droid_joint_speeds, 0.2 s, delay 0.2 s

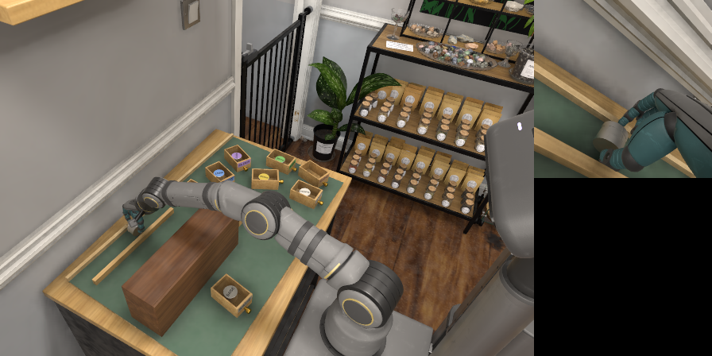R joints 11 72 18 42 -29 32 24, 725 -36 43, 2 9 -100, 97 -23 0, 23, tips 13 15 105, 13 64 105, 6 37 62. Torso joints 481. Base. Camera 98 482 939, 29 -68 -68, -89 -45 7

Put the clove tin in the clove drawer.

[0.00, 0.01, 0.00, -0.01, 0.00, 0.00, 0.00, 0.83, 0.000, 0.006, 0.000, 0.000, -0.012, 0.000, 0.000, 0.000, 0.000, 0.000, 0.000, 0.000, 0.00]
